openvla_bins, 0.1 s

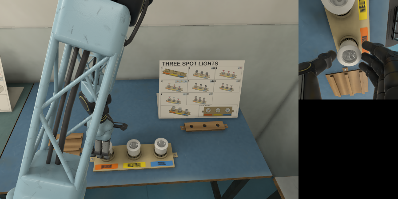R -188 192 896, -3 71 70, -16 69 -71, 60, tips 0 -41 176, 30 40 178, 0 42 178, -30 40 178. Base. Camera 873, 2 -69 -72

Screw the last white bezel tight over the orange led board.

128 128 128 127 156 160 67 128 128 128 128 128 128 128 128 128 128 128 128 128 128 128
